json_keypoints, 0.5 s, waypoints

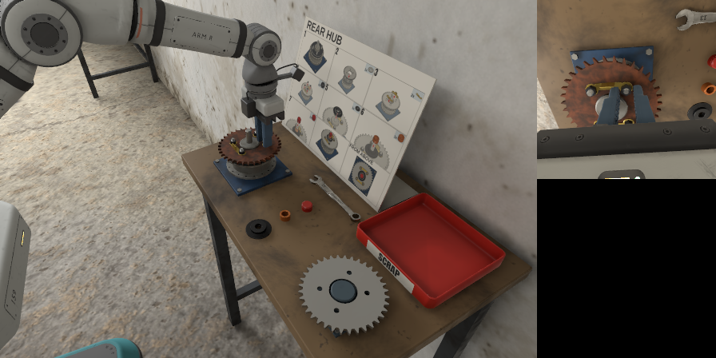R 736 110 97, 0 0 -100, 16 -99 0, 18. Base. Camera 498 -594 605, 25 72 -65, 93 -36 -4
{"arm": {"points": [736.1, 110.0, 217.0, 732.5, 129.1, 97.0, 738.7, 91.3, 97.0]}, "base": [0.0, 0.0, 0.000]}

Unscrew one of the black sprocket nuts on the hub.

{"arm": {"points": [738.9, 107.0, 217.0, 724.1, 109.8, 97.1, 752.7, 103.5, 97.0]}}
